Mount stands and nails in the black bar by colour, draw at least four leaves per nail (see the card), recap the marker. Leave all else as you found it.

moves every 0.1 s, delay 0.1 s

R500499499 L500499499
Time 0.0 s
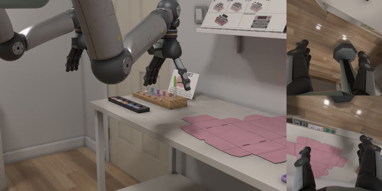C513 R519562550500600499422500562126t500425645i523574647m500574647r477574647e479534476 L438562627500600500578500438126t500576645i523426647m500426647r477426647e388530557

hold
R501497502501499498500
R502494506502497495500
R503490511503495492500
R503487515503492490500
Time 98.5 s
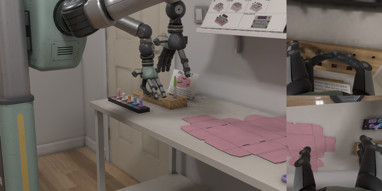C513 R530561610500600500444500583126t500425645i523574647m500574647r477574647e531478538 L507606694506599491445511583004t500514628i523408638m500492630r477408638e438501718

Li500501500r500502501
Lt500497499i500500499m500504498
L499499500i500501500r500503501
L499497500i500503502r500503501
L499494500i500503502
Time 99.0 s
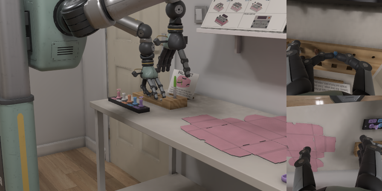C513 R530561610500600500444500583126t500425645i523574647m500574647r477574647e531478538 L507606694505599491445511583004t500514628i523411639m500492630r477412640e438501718

L499489500t500497499m500505498r500501501
L499481499t500496498i500503502m500506497r500502502
L498474498i500505503m500507497r500504503
L494472491501500501500t500495498i500505503m500507496r500506503
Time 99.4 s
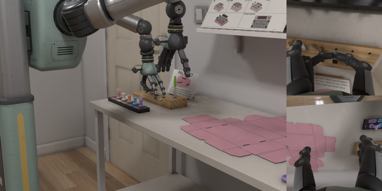C513 R530561610500600500444500583126t500425645i523574647m500574647r477574647e531478538 L507600694506599491445511583004t500514629i523414641m500492631r477414641e437498718

L489474482
L484484469501500502500e503490496
L479494460502500503500i500502501r500503501e508494493
L477498455502500503500e511497491
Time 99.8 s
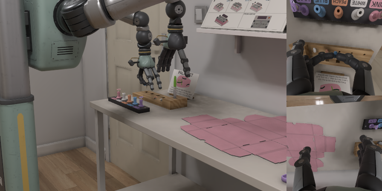C513 R530561610500600500444500583126t500425645i523574647m500574647r477574647e531478538 L501591684503600492445508583004t500514629i523418644m500492631r477420644e436493719

L476499455502500503500
L478500459501500503500
L481502466501500503500
L488507479i500502501
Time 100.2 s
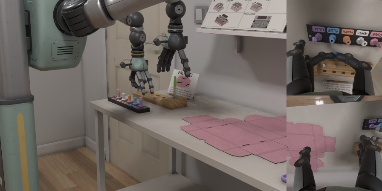C513 R530561609500600500444500583126t500425645i523574647m500574647r477574647e531478538 L492591666499600495445504583004t500514629i523419644m500492631r477422645e440492715

L494512490
L497509497
hold
hold
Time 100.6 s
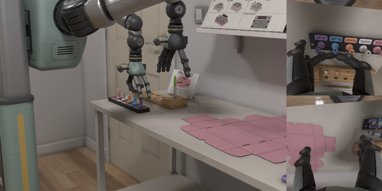C513 R530561610499600500444500583126t500425645i523574647m500574647r477574647e531478538 L490595662498600496445502583004t500514629i523421645m500492631r477422645e443495713

hold
L499501500
L499503500
L498504500499500500500
L498505500
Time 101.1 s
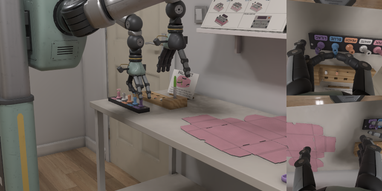C513 R530561609500600500444500583126t500425645i523574647m500574647r477574647e531478538 L490596662498600496445503583004t500514629i523421645m500492631r477422645e443495713

hold
hold
hold
hold
hold
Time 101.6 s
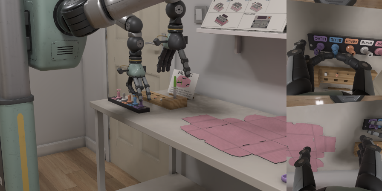C513 R530561610500600500444500583126t500425645i523574647m500574647r477574647e531478538 L490597662498600495445503583004t500514629i523421645m500492631r477422645e443496713

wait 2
L499503501t500491494i500498498m500514492r500497499
L499508500t500485490i500497498m500522484r500496498
L498510500t500482487i500498499m500526479r500498499
L498513500t500482488i500501500m500527478r500501500
L498513500i500502501m500527479r500502501
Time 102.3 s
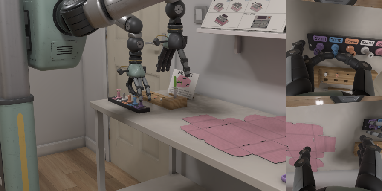C513 R530561609500600500444500583126t500425645i523574647m500574647r477574647e531478538 L490598662499600495445503583004t500513628i523419643m500492630r477419643e443497713

Lt500483489i500503501r500502501
L499507501
L499503501e502497497
L498499501e501497498
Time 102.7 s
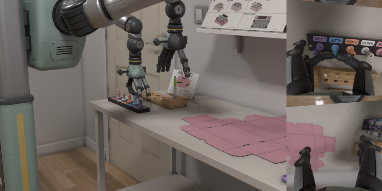C513 R530561609500600500444500583126t500425645i523574647m500574647r477574647e531478538 L489598662499600495445503583004t500514627i523421644m500492629r477421644e443497713

L498496500
L499496500
hold
Lt500482487m500527477r500501501
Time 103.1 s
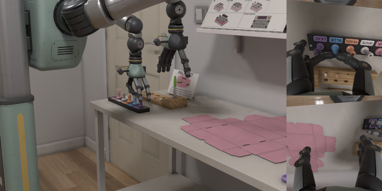C513 R530561610499600500444500583126t500425645i523574647m500574647r477574647e531478538 L490598662498600495445503583003t500513629i523422645m500493631r477421644e443496713

hold
Lt500486490m500522483
Lt500495497m500508495r500500499
L499499501t500501500m500500499
Lm500499500r500499499
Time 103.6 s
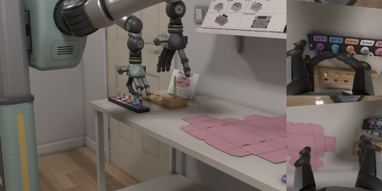C513 R530561610500600500444500583126t500425645i523574647m500574647r477574647e531478538 L490597662498600495445503583003t500513630i523422645m500493632r477422645e443496713

L498500500t500502500
L498501500m500498500
Lt500504500i500498499m500496500r500498500
L499501500t500506500i500491496m500491500r500492496
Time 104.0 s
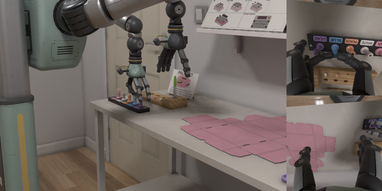C513 R530561610500600500444500583126t500425645i523574647m500574647r477574647e531478538 L489598662498600495445503583006t500515630i523422645m500491631r477421644e443496713

Lt500506499i500487493m500490499r500487493
Lt500504499i500486492m500493499r500486492
Lt500501500i500487491m500497500r500488492
L499497500i500489492r500489492
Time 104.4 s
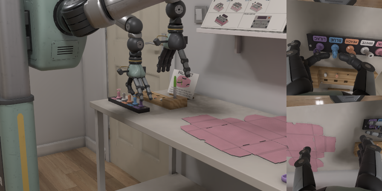C513 R530561610500600500444500583126t500425645i523574647m500574647r477574647e531478538 L489598662498600495445503583021t500520629i523408637m500482631r477407637e443496713

L499489500500501500500t500501500i500492493m500498500
L500482502500503500500i500495496r500495496
L506485507501509500500r500498498
L513492513501517499500i500498499
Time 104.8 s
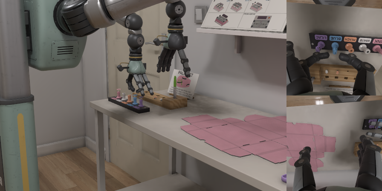C513 R530561610500600500444500583126t500425645i523574647m500574647r477574647e531478538 L490593662498600495448503585023t500521629i523399630m500480631r477398630e443494713

L516498516501521499500
L517500518501523499500r500497497
L518500518501523499500e506493492
L517500517501523499500e507493491
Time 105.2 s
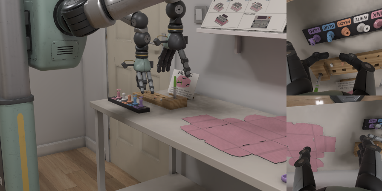C513 R530561610500600500444500583126t500425645i523574647m500574647r477574647e531478538 L498592669498600497477503597024t500521629i523397629m500480631r477400632e444491711

L517501517501524499500e507496492
L517501517501523499500e507496492
L518501518501523499500
L517501518501523499500
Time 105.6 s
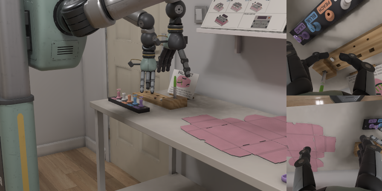C513 R530561610500600500444500583126t500425645i523574647m500574647r477574647e531478538 L506593677498600499512501599024t500521629i523397629m500480631r477400631e447488708

L516506516500521498500
L513510513500518498500
L507515508501511499500
L501517503
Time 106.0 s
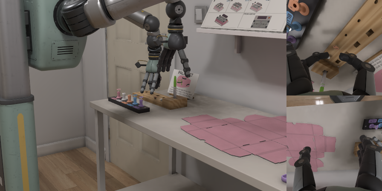C513 R530561610500600500444500583126t500425645i523574647m500574647r477574647e531478538 L513596683500600499541501591024t500521629i523397629m500480631r477400631e449489705

L499511500
hold
hold
hold
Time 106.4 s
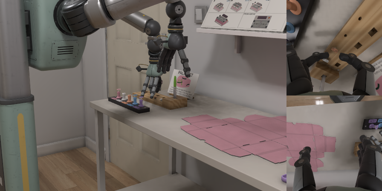C513 R530561610500600500444500583126t500425645i523574647m500574647r477574647e531478538 L513601684500600500542500591024t500521629i523397629m500480631r477400631e451491704

L499505500500501500500
L499511500
L499513500500501500500
L499511501
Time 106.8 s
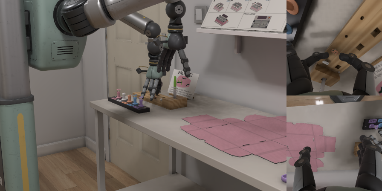C513 R530561609500600500444500583126t500425645i523574647m500574647r477574647e531478538 L513604683500600500542500591024t500521629i523397629m500480631r477400631e451493704

L498506500499501500500
L499501500
L499499500500500499500
Lt500499500m500502500r500498498
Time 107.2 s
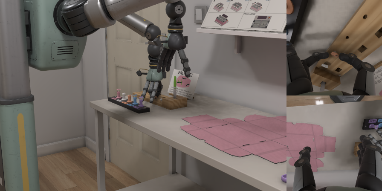C513 R530561610500600500444500583126t500425645i523574647m500574647r477574647e531478538 L513606684500600499543501590024t500521629i523397629m500480631r477400631e452495704

Lt500495500m500505500
Lm500505500
Lm500505500
Lt500502500m500505500
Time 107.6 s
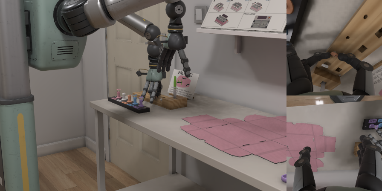C513 R530561609500600500444500583126t500425645i523574647m500574647r477574647e531478538 L513606683500600499543501590017t500518629i523397629m500483631r477400632e452495704

Lt500502500m500501500
Lt500499499i500501501m500503498r500498498
Lt500497499i500504504m500504498r500501501
Li500506505r500503502
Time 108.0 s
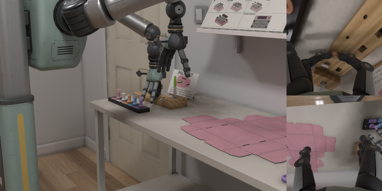C513 R530561609500600500444500583126t500425645i523574647m500574647r477574647e531478538 L513606683500600499543501590015t500519629i523398629m500487630r477401632e452495704

Lt500498501i500499499m500502501r500496496
Lt500496501m500503502
Lt500500501m500500501r500495496
Lt500498499i500501501m500503498r500502501
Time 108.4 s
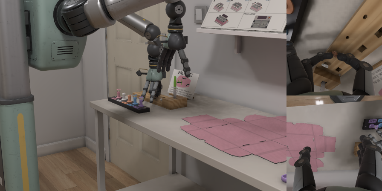C513 R530561609500600500444500583126t500425645i523574647m500574647r477574647e531478538 L513606683500600499543500590009t500516629i523399630m500490631r477399630e451495704

Li500505504r500506505
Lt500497498i500506505m500505498r500506505
Li500505504m500504499r500506505
Lt500498499i500503503m500502499r500504503
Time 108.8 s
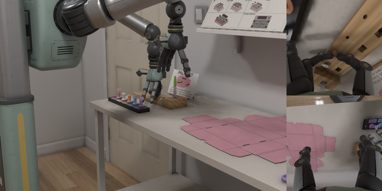C513 R530561609500600500444500583126t500425645i523574647m500574647r477574647e531478538 L513606683500600499543501590007t500515628i523402633m500491629r477403633e452495704

Lt500499500i500499500m500500499r500500499
Lt500501501i500498498m500498500r500496497
Lt500502501r500496497
Lt500503501m500498501
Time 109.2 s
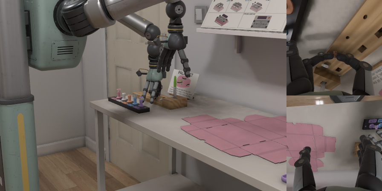C513 R530561609500600500444500583126t500425645i523574647m500574647r477574647e531478538 L513606683500600499543501590005t500514628i523404635m500491629r477404635e452495704

Lt500503500m500498500
Lt500504500i500498498m500494500r500498499
Lt500502500i500497497m500494501r500497498
Li500496497r500497497
Lr500498498
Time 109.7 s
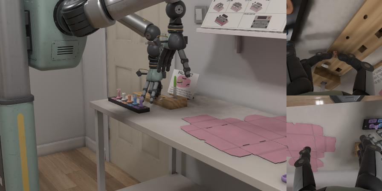C513 R530561609500600500444500583126t500425645i523574647m500574647r477574647e531478538 L513606683500600499543501590015t500518628i523401632m500486629r477400632e452495704

L499499501500499500500i500498499r500498498
L499499501500494500500
L499499500500488500500
L499499500500485500500i500499499r500496496
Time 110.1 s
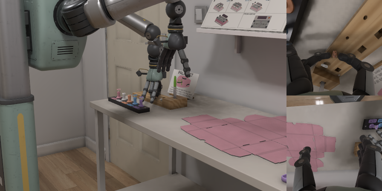C513 R530561609500600500444500583126t500425645i523574647m500574647r477574647e531478538 L513606684500600499540501592017t500519628i523398630m500484630r477400632e451496704

L499499499500486500500e501502499
L498500499500492500500
Lr500498498
L499499500
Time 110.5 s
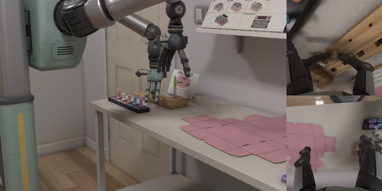C513 R530561609499600500444500583126t500425645i523574647m500574647r477574647e531478538 L513606684500600499522501597017t500519628i523399630m500484630r477400631e451496704

Lt500498500m500501500
Lt500495500m500504500r500497497
hold
Lt500496500m500504500
Lt500496500m500504500
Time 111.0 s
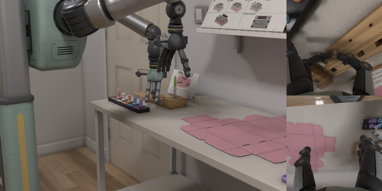C513 R530561610500600500444500583126t500425645i523574647m500574647r477574647e531478538 L514606684500600499522501597013t500516629i523399630m500486630r477401632e451496704

Lm500504500
Lt500502500m500502500
Lt500500499i500500499m500503498r500497498
Lt500499499i500503502m500504498r500501500
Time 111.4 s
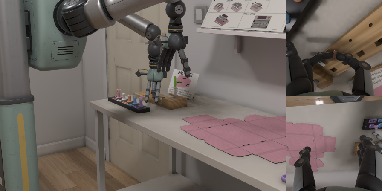C513 R530561609500600500444500583126t500425645i523574647m500574647r477574647e531478538 L514606683500600499522501597007t500513629i523399630m500489631r477401632e451496704

Lt500497498i500504503r500503502
Lt500497499i500503502r500506505
Li500501501r500506505
Lr500507505
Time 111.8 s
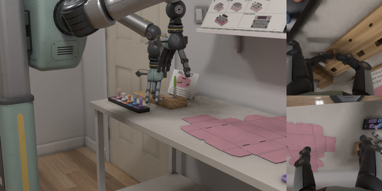C513 R530561609500600500444500583126t500425645i523574647m500574647r477574647e531478538 L514606683500600499522501597005t500513628i523406636m500491629r477403633e451496704

Lr500502502
Li500499499r500502501
Lt500497499m500504499r500502501
L498499500i500502501m500505498r500503502
